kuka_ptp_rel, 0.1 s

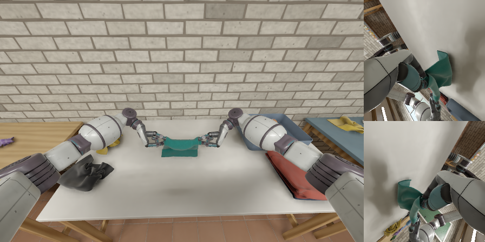R joints 74 38 -64 68 125 -92 154, 722 -117 924, 9 97 -23, -86 -4 -50, 0, tips 17 48 154, 25 67 156, 9 55 81. L joints 74 37 -64 67 125 -92 154, 722 109 926, 8 -97 -22, 86 -4 50, 0, tips 17 -47 153, 25 -66 153, 9 -56 81. Torso joints 516. Base. Head 0 38. Camera 176 0 1501, 79 0 -62, 0 -100 0

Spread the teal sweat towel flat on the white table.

R: PTP_REL {A1 -0.93, A2 0.81, A3 -0.30, A4 1.74, A5 -0.61, A6 1.14, A7 0.88}
L: PTP_REL {A1 -0.85, A2 0.72, A3 -0.35, A4 1.66, A5 -0.65, A6 0.99, A7 0.88}
